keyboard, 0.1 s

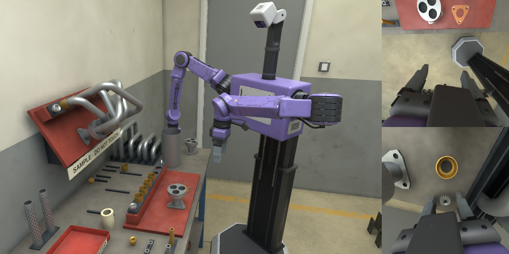R -99 703 1474, 0 100 0, -95 0 -32, 50. L 128 472 913, 0 100 0, 38 0 92, 81. Base. Camera 1523, 1 36 93, 100 -2 0

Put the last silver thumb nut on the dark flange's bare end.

-
